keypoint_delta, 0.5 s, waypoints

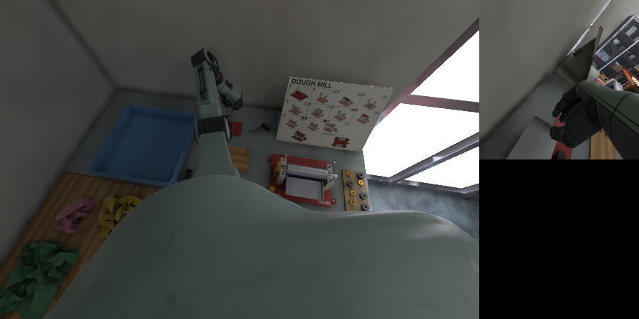R -46 703 664, -11 99 2, 98 12 -14, 18, tips 19 37 148, 30 75 150, 8 75 150, -13 48 79. Base. Camera 1599, 0 89 45, 100 0 0

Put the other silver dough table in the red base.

R497526501496500500505501499t500500500i500501500m500499500r500500500 B500500500
